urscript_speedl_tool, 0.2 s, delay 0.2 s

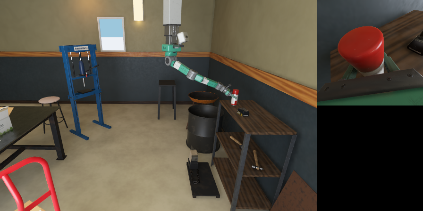R 870 658 1985, 81 47 -35, -40 0 -92, 65. Base. Camera 954, 0 36 93, 100 0 0

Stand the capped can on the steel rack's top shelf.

speedl(in_tool([-0.023, 0.000, 0.010, 0.00, 0.00, 0.00]), a=5)
rq_move(165)
set_base([0.000, 0.000, 0.00])
